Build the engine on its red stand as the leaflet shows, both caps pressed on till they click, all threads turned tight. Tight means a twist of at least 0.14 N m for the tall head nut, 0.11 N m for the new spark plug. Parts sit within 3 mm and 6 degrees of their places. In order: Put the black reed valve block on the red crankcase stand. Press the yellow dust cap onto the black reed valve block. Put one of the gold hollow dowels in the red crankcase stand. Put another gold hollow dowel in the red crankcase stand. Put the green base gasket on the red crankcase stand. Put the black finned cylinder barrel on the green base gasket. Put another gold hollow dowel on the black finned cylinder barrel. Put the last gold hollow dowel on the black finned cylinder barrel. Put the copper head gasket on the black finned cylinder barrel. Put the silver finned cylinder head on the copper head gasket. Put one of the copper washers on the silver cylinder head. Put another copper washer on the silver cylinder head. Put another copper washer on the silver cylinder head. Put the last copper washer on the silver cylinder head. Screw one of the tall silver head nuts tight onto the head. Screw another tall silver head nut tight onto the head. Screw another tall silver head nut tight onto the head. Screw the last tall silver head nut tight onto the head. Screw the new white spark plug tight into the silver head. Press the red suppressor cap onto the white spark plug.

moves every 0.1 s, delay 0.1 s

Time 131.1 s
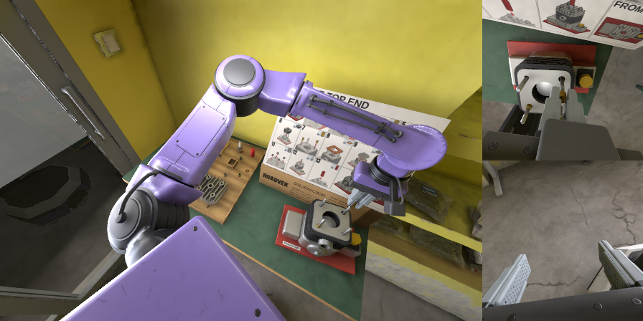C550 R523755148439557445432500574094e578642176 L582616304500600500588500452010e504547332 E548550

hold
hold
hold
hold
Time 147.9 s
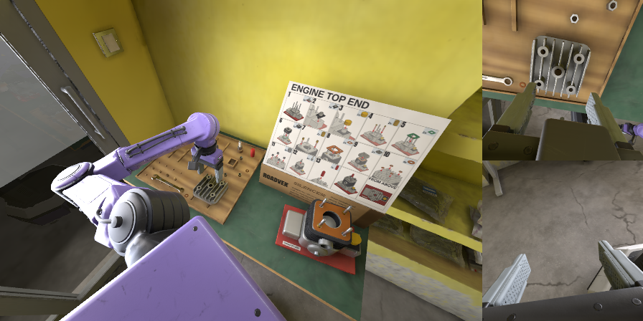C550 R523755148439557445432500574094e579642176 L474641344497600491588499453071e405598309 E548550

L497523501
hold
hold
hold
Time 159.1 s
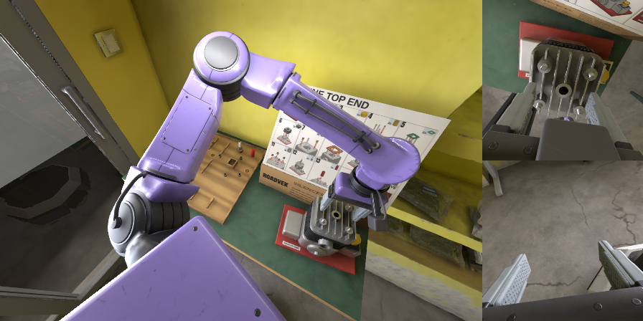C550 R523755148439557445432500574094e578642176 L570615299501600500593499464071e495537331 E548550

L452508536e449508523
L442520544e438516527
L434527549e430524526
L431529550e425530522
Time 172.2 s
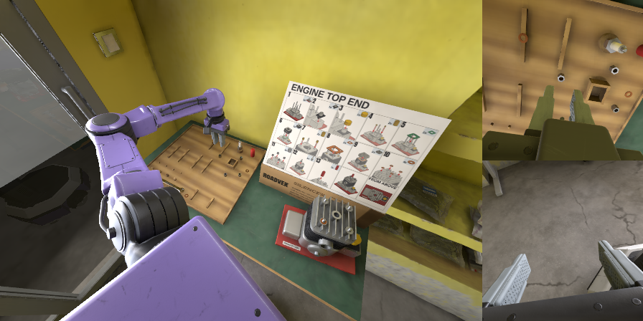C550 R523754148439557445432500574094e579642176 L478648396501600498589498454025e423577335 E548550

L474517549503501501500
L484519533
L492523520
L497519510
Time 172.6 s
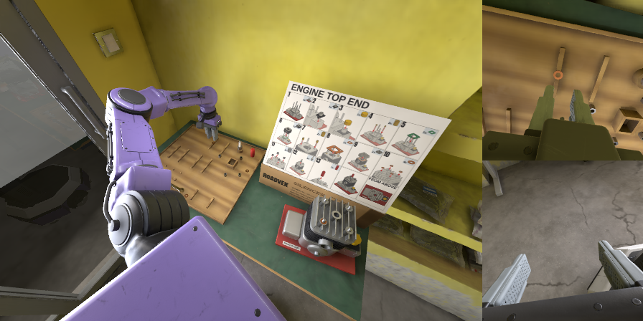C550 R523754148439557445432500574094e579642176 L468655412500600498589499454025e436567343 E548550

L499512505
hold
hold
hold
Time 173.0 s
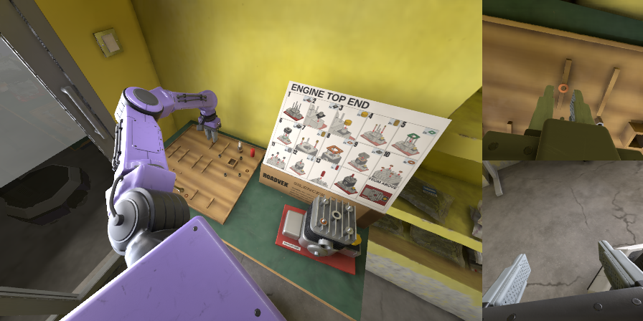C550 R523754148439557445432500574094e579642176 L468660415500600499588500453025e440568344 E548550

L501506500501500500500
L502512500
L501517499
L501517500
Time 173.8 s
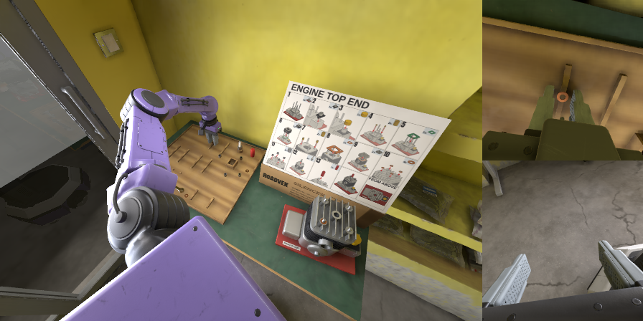C550 R523754148439557445432500574094e579642176 L468666415500600500588500453025e442570345 E548550

L500500500500500500497
hold
L500500500500500500497
hold
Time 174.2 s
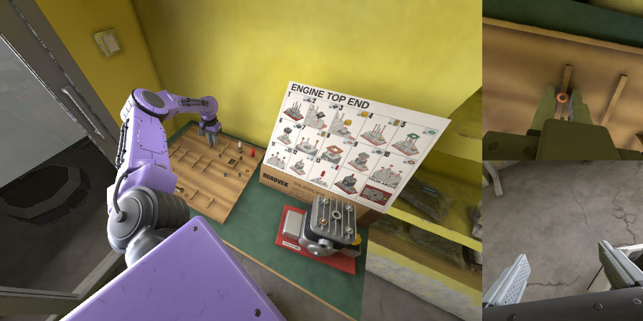C550 R523754148439557445432500574094e579642176 L468666415500600500588500453019e443570346 E548550

L500500499500500500497
hold
L500500500500500500497
hold
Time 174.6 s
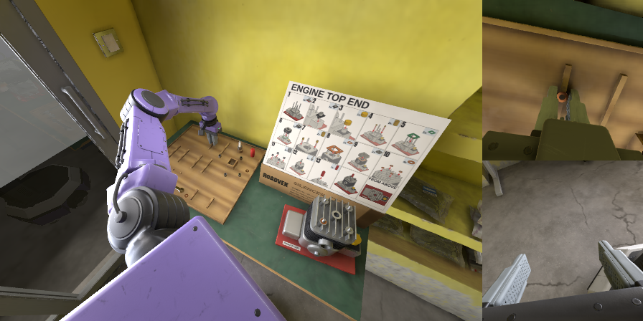C550 R523754148439557445432500574094e579642176 L468666415500600500588500453015e442570346 E548550

L500500500500500500497
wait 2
L501487498
L503476495
L508471485
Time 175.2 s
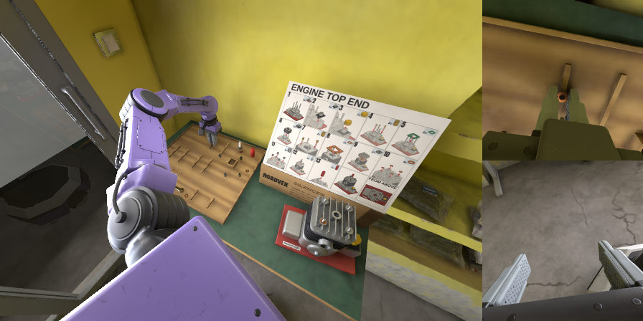C550 R523754148439557445432500574094e579642176 L468664414500600500588500453015e442570345 E548550

L514476472500501500500e467498485
L522479455
L532480441499501500500
L540477432e454554472
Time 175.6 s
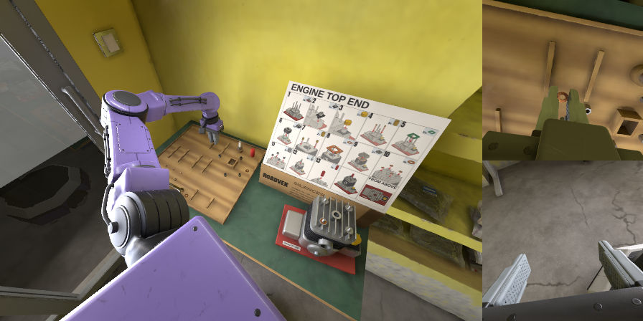C550 R523754148439557445432500574094e579642176 L472656405500600500588500453015e432568341 E548550

L543475427500501500500e465558473
L542472427501501500500
L539471427
L538472426
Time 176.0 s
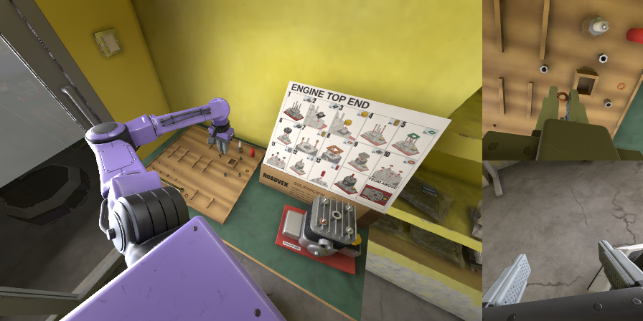C550 R523754148439557445432500574094e579642176 L486648382501600501588500452015e420585332 E548550

L539473424
L542474426499501500500
L546473429
L552474435
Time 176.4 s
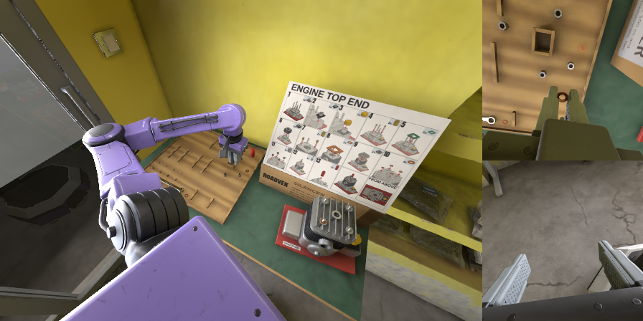C550 R523754148439557445432500574094e579642176 L499639359501600502587500452015e419585331 E548550

L558474441498501501500
L565474447e569410525
L570474452499501500500
L573474454
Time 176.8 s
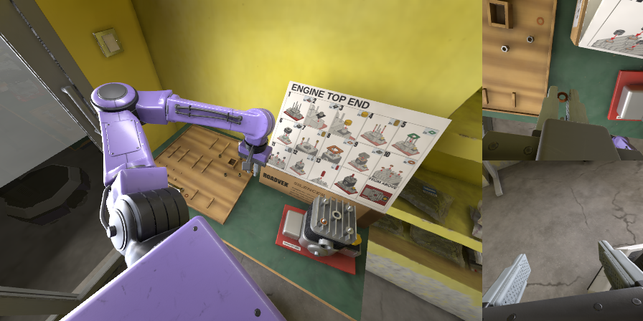C550 R523754148439557445432500574094e579642176 L518631341500600502587501451015e433563340 E548550

L575474454499501499500e585444499
L575474454e584458492
L576475453498501499500e582468487
L576475453e579475481
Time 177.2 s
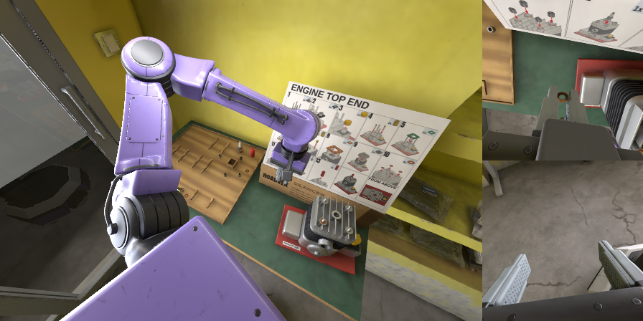C550 R523755148439557445432500574094e578642176 L541622328499600502587502450015e460542341 E548550

L576474453498501499500e576481476
L575474454e572487471
L572475456499502499500e567492469
L562479461e557497470
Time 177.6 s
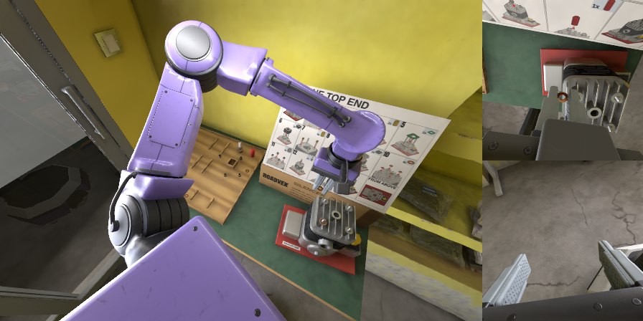C550 R523755148439557445432500574094e578642176 L564614314499600502586501450015e484534334 E548550

L550485468e545501475
L534499478
L520511487
L509515493
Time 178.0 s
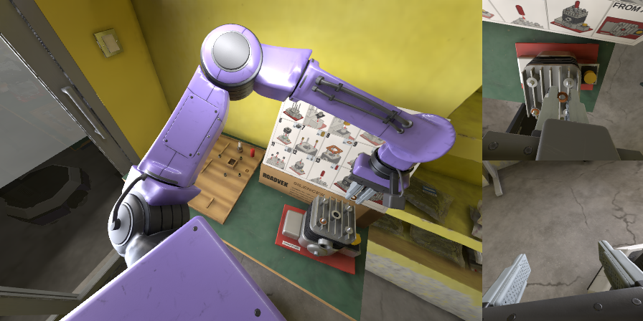C550 R523755149439557445432500574094e578642176 L580610305499600502586501448015e500534325 E548550

hold
hold
hold
hold
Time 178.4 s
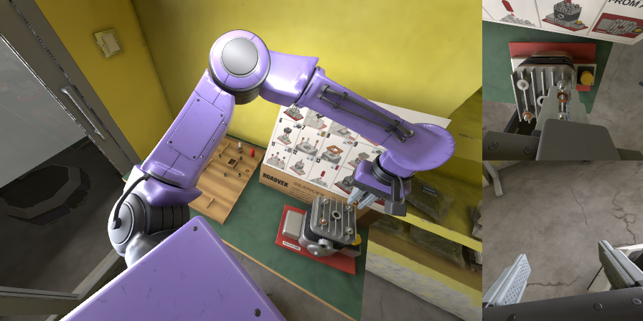C550 R523754148439557445432500574094e579642176 L581613303500600501586501448015e503535324 E548550

hold
L501509500
L501517500499500499500
L500522500
L500520500
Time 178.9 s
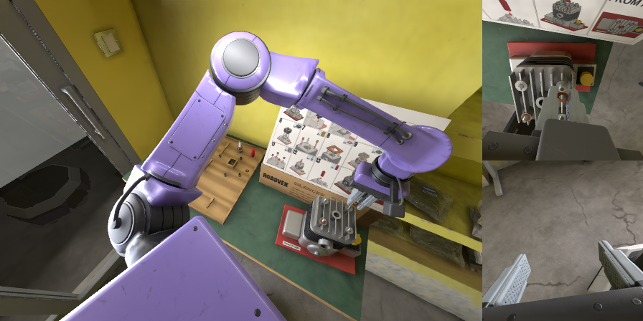C550 R523755148439557445432500574094e579642176 L582615303500600501586500448015e504536325 E548550

L500516501
L500511500
L500507500e502505502
Le501504502
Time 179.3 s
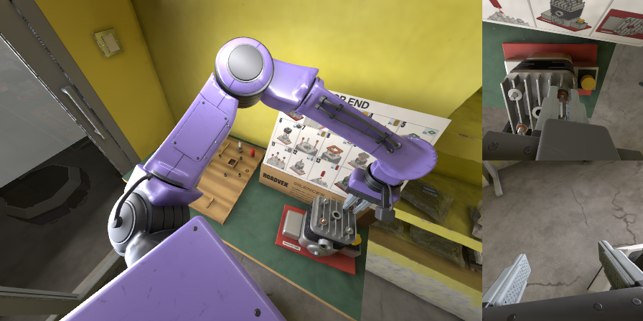C550 R523754148439557445432500574094e579642176 L582621303501600500586499448015e505538325 E548550

hold
hold
hold
L500501500500500500511
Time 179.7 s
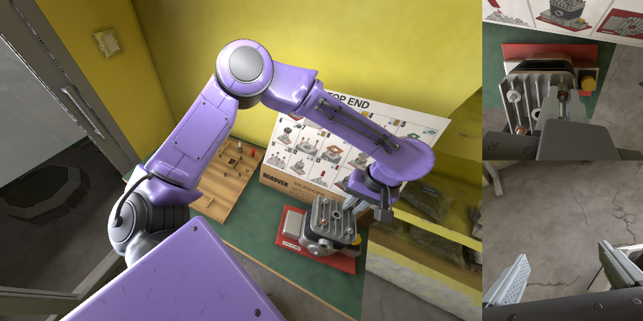C550 R523754148439557445432500574094e579642176 L582621303501600500586499448015e505539326 E548550

hold
hold
hold
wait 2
L500484500
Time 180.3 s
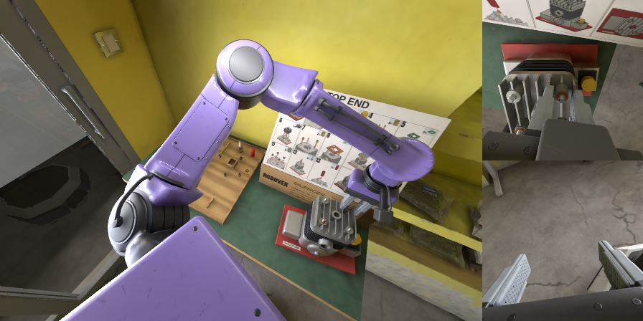C550 R523754148439557445432500574094e579642176 L581622303501600500586499448026e505539326 E548550

L498470501
L491466505500503500500e484487502
L481474511500507500500e477491510
L465490520500513501500e465499522
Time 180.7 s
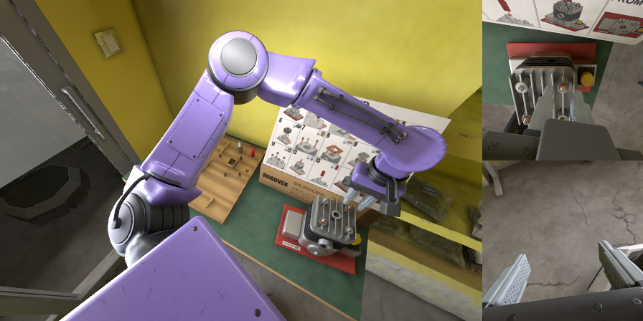C550 R523754149439557445432500574094e579642176 L580614304501600500585499447026e503536325 E548550

L450503529500518501500e452505530
L437512537500523501500e439512535
L430515541500526500500e429518535
L426517542500528500500e422525532
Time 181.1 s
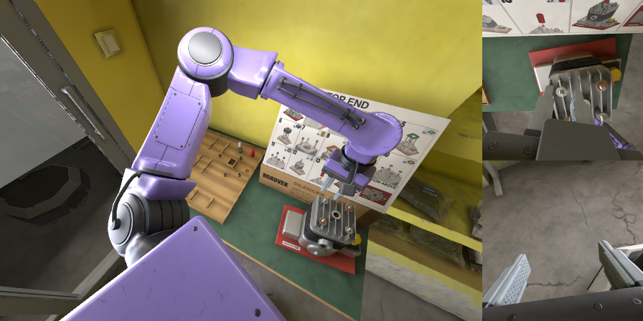C550 R523755148439557445432500574094e578642176 L565614313501600500573500431026e489537334 E548550

L424517542500528501500e419531526
L424518542500528501500e416537518
L424518543500528501500e415542509
L424518543500528501500e415549500
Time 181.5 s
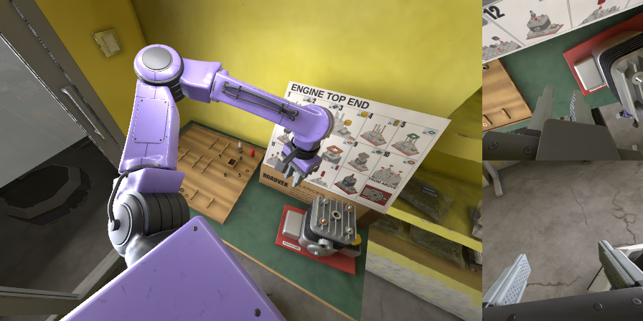C550 R523755148439557445432500574094e578642176 L541620327501600500548499413026e463546343 E548550

L425518543501528501497e417556491
L428518542501528501497e424560483
L435518543501527501500
L452517549501527502500
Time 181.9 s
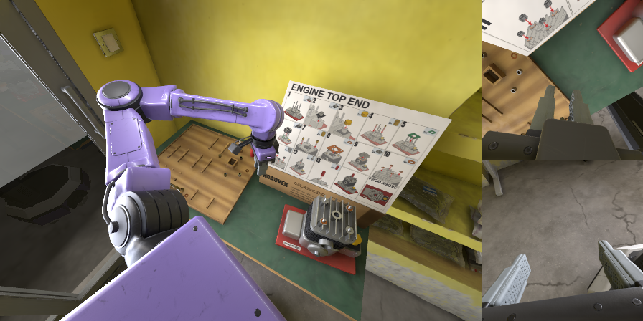C550 R523754148439557445432500574094e579642176 L518625341502600499519499402023e436563342 E548550

L470518556501527502500
L491520563501526502500
L505524563500523502500
L511531553501518501500
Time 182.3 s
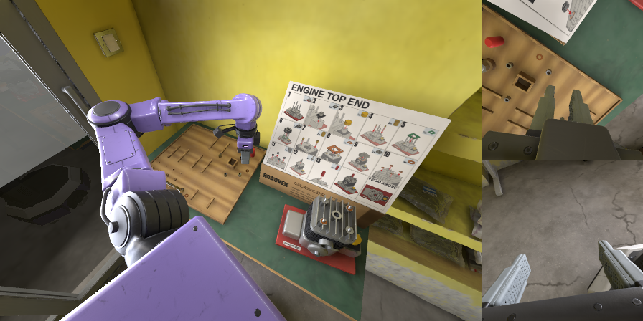C550 R523754148439557445432500574094e579642176 L509631358501600499490499400023e426573338 E548550

L510538538501513500500
L506548522
L502554510e515505508
L500556504501501500500e513507507
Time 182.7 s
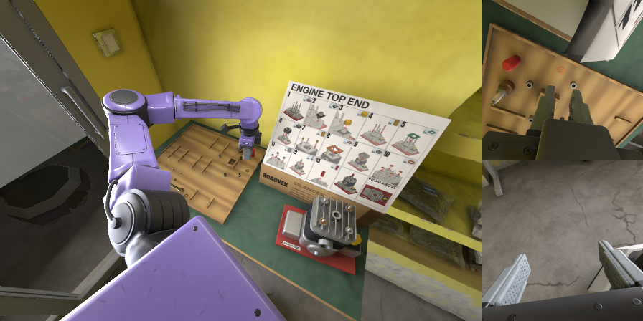C550 R523754148439557445432500574094e579642176 L511643370500600499476499403023e434568342 E548550

L500552501e514508507
L500541501
L500529500
L500516500
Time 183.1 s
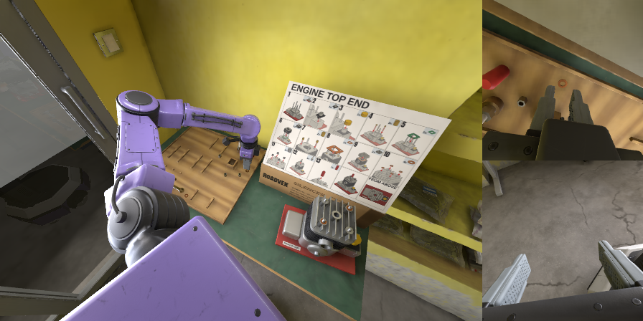C550 R523754148439557445432500574094e579642176 L511659371500600499476499403023e439570344 E548550

hold
hold
hold
hold
L500506500
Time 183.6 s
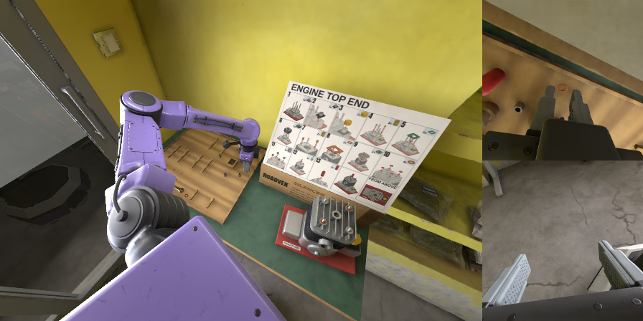C550 R523754148439557445432500574094e579642176 L511662371500600500476500403023e440571345 E548550

L500512500
L500517500
L500517500
L500512499
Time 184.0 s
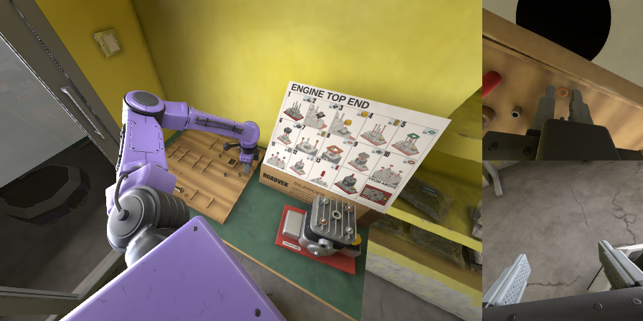C550 R523754148439557445432500574094e579642176 L511665371500600500476500403023e441571345 E548550

L500507499
hold
L500501500
hold
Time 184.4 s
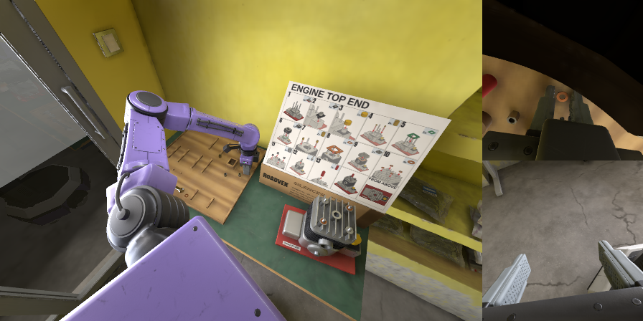C550 R523754148439557445432500574094e579642176 L511667371500600500476500403023e443571346 E548550

hold
L500501500500500500497
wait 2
L500501500500500500497
hold
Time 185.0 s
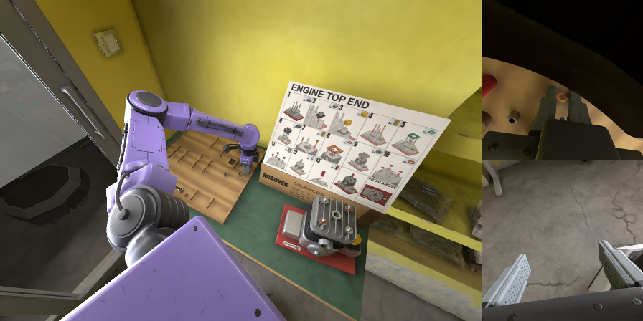C550 R523754148439557445432500574094e579642176 L511667371500600500476500403020e443571346 E548550

L500501500500500500497
hold
L500501500500500500497
hold
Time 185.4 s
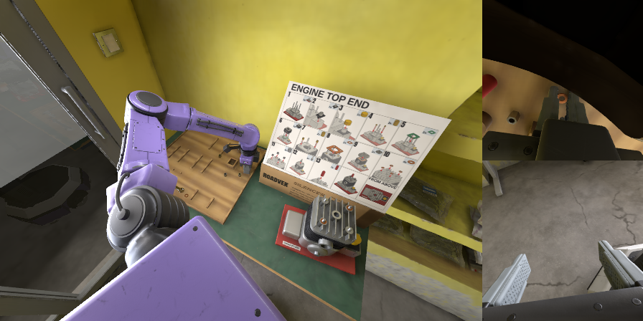C550 R523754148439557445432500574094e579642176 L511667371500600500476500403015e443571346 E548550

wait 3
L500493500
L500483500
L500464500
L499447497
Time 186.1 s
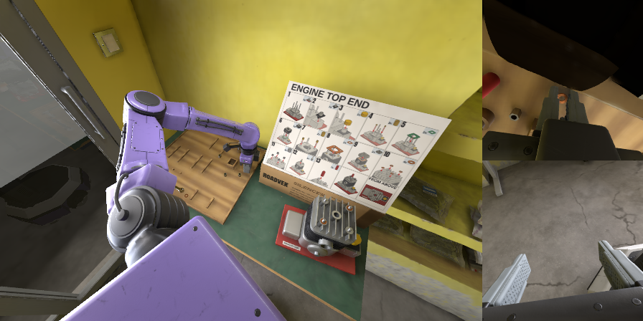C550 R523754148439557445432500574094e579642176 L511664371500600500476500403014e442571345 E548550

L497438489
L493437477500501500500
L488447460
L486458445
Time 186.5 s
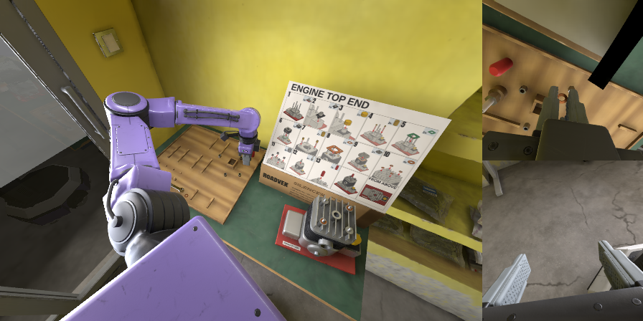C550 R523754148439557445432500574094e579642176 L510646367501600501476501403014e434569342 E548550

L494468437
L507473435499501501500
L526475439e519480511
L543476443499502501500
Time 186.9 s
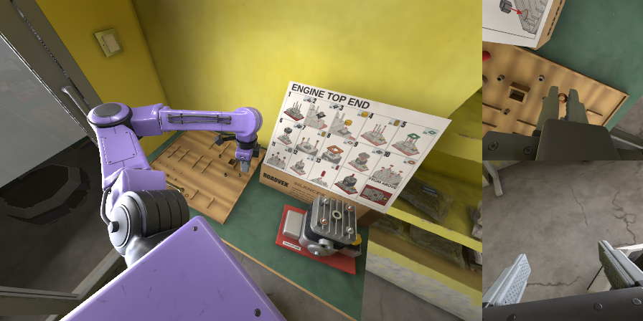C550 R523754148439557445432500574094e579642176 L509635348501600501475501403014e426574337 E548550

L555476445
L562476444
L564475444499501500500
L565475443e582452502
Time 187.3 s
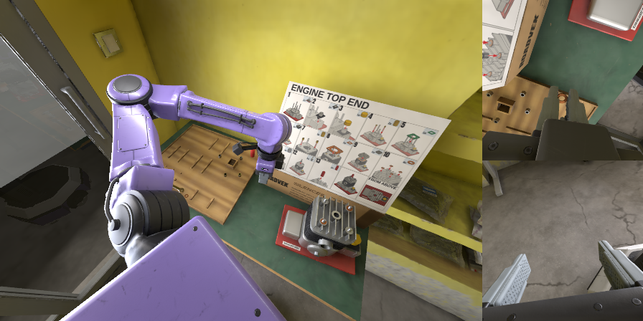C550 R523755148439557445432500574094e578642176 L526627330500600501474501403014e441560343 E548550

L565475443499501499500e581460494
L566475443499501499500e580466487
L566475443499502499500e578470480
L566475443e576475473
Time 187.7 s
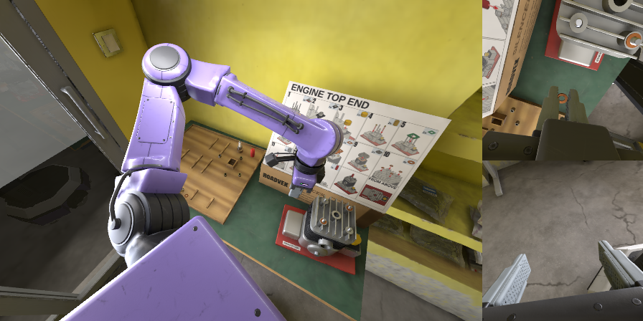C550 R523755148439557445432500574094e579642176 L546619313499600501473501404014e467545343 E548550

L564476444e572480468
L562477446499501499500e566485465
L554480453e555490467
L543485462e543495472
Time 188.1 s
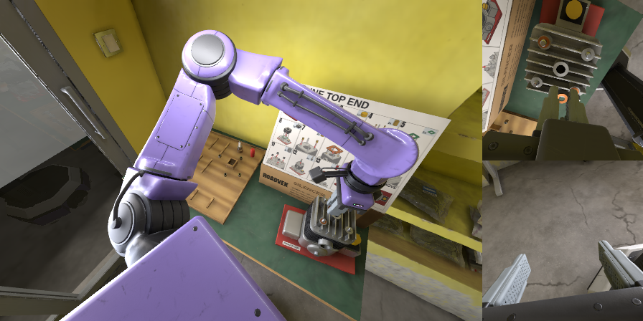C550 R523755148439557445432500574094e578642176 L566611296499600501472501404014e491538334 E548550

L528499474
L516511485
L507514493
L503510498
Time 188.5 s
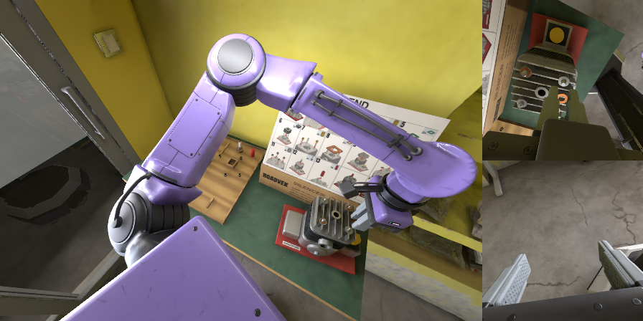C550 R523755149439557445432500574094e578642176 L576611288499600500471500404014e503537326 E548550

hold
L500501499
hold
hold
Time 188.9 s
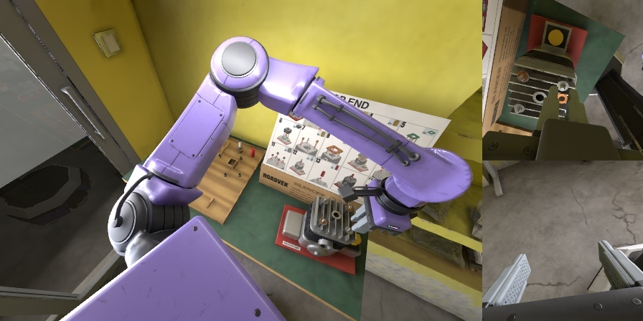C550 R523755148439557445432500574094e578642176 L576613288500600500471500404014e504538326 E548550

hold
L500509500500501500500
L500518500
L500523500
L500521500e505511504
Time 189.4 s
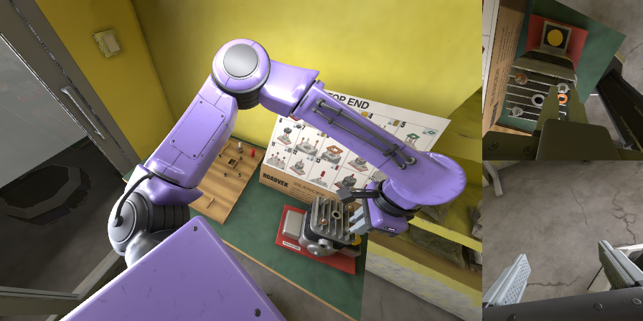C550 R523755148439557445432500574094e578642176 L576616288500600500471500404014e505539326 E548550

L500517500
L500512500
L500507500
hold
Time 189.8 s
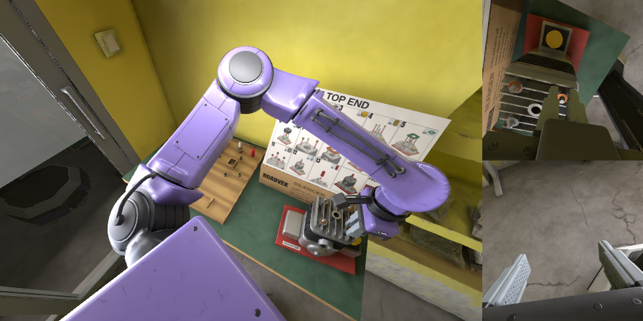C550 R523755148439557445432500574094e578642176 L576621288500600500471500404014e506542327 E548550

hold
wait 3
L500501500500500500511
hold
hold
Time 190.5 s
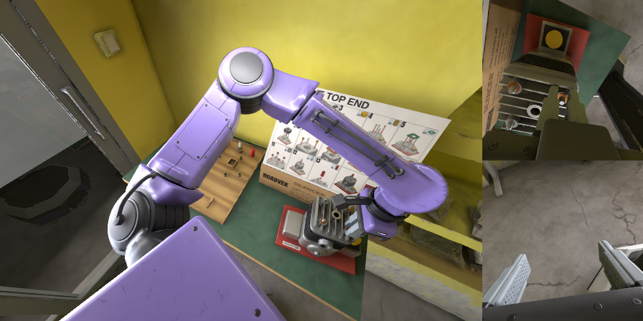C550 R523755148439557445432500574094e578642176 L576622288500600500470500404025e506542327 E548550

hold
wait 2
L499484500
L498470501
L492466505
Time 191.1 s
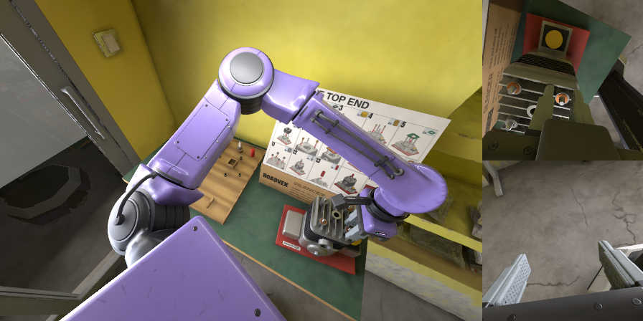C550 R523755148439557445432500574094e578642176 L576621288500600500470500404025e506542327 E548550

L483474510e477489508
L467490520500501500500e466496519
L454503529e454502527
L441511537500502500500e441507532
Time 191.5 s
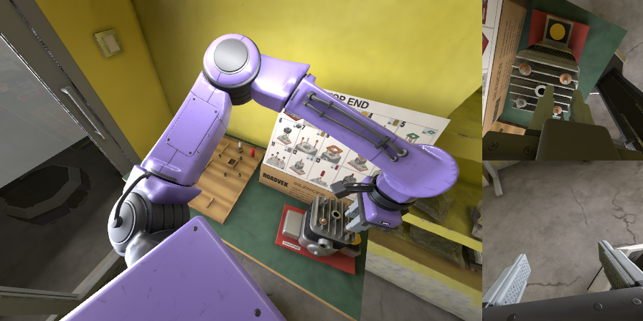C550 R523755149439557445432500574094e578642176 L572612291500600500470500404025e499537329 E548550

L433515541e432512532
L428517543500502501500e424518530
L427518543500502501500e419523524
L427518543500502501500e414531518
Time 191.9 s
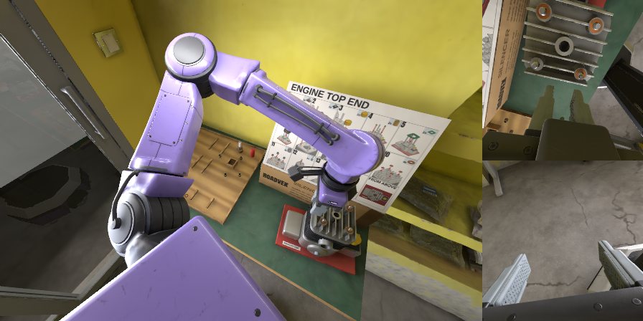C550 R523755148439557445432500574094e578642176 L552616303501600500469500405025e479540339 E548550

L429518542500502501500e414537510
L433517541500502501500e416544502
L437518540500502501500e420551494
L439520543500503501500
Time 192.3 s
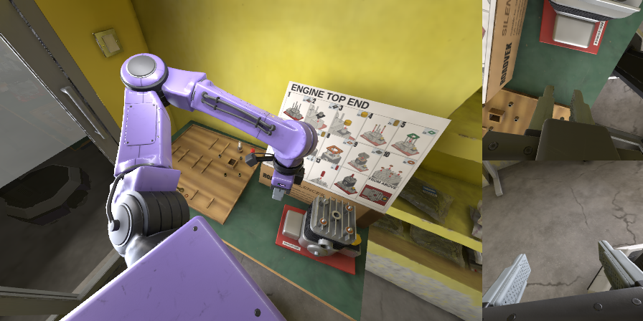C550 R523755148439557445432500574094e578642176 L530622317501600500467500406025e451552344 E548550

L439523546
L436525547501503502500
L433527545501503502500
L429528540501503502500e443577440
